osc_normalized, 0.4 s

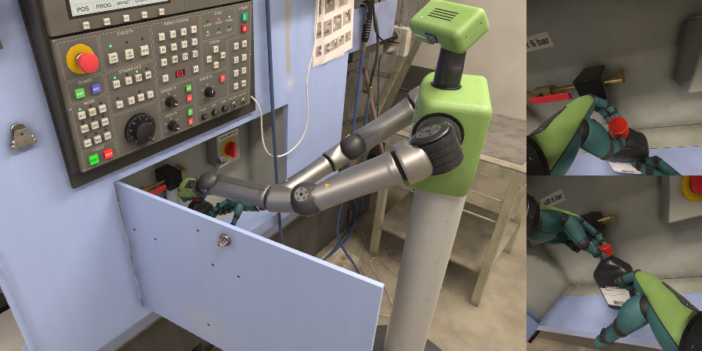R 702 163 137, 44 68 -58, 88 -47 11, 96, tips 15 -12 123, 21 106 124, 4 105 125, -13 107 122, -28 104 102. L 797 156 219, 13 -47 -88, -98 6 -17, 31, tips 16 -24 124, 25 -71 126, 6 -68 124, -10 -42 56, -22 -42 51. Camera 99 1254 1069, 32 -80 -51, -93 -36 -1

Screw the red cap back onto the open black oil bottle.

[0.000, -0.001, 0.000, 0.000, 0.000, 0.000, -1.00, 0.000, 0.000, 0.000, 0.000, 0.000, 0.000, 0.003, 0.006, 0.001, 0.000, 0.000, 0.000, 0.000, 0.000, 0.000, 0.000, -0.006, 0.011, 0.000, 0.000, 0.000, 0.32, -0.023, 0.241, 0.094, 0.022, -0.151, 0.044, 0.004, -0.110, 0.039, 0.000, 0.000, 0.000, 0.000, 0.000, 0.000]
